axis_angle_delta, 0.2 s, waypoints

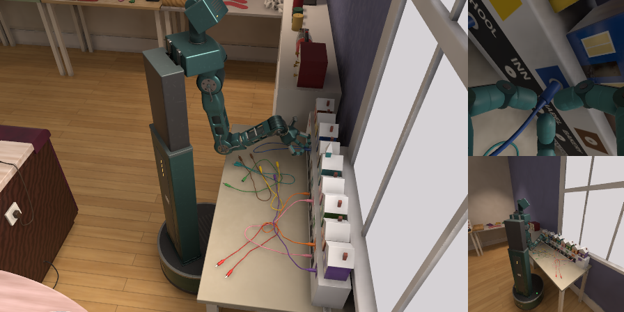R 471 -205 129, 62 -45 -64, -24 -89 38, 19, tips 0 -19 136, 15 9 136, -15 9 136. Base. Camera -496 -1216 1309, 37 64 -67, 88 -48 2

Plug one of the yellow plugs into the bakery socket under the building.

position: -0.7 0.5 1.3; gripper: 2.1; thumb: 0.0 0.0 0.0; index: 0.2 0.1 0.1; middle: -0.1 0.1 0.0
base: 0.0 0.0 0.0
